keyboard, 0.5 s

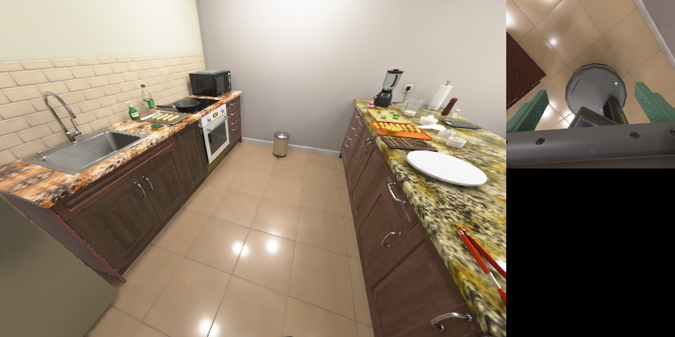R 433 344 -402, 6 100 -7, -78 0 -63, 110. Base. Head 86 36. Camera 652, 0 59 81, 100 0 0

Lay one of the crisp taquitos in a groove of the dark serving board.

B 62 134 2.8
